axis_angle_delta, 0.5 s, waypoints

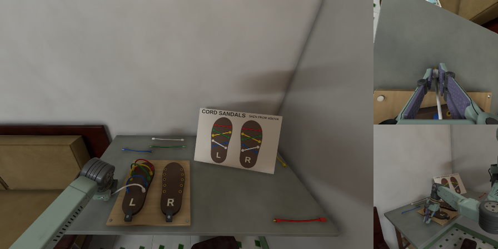R 561 375 29, 23 32 -92, 93 21 30, 14. Base. Camera 245 6 610, 84 6 -54, 7 -100 0

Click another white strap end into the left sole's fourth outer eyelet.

position: 0.0 0.0 0.0; gripper: 0.0
base: 0.0 0.0 0.0
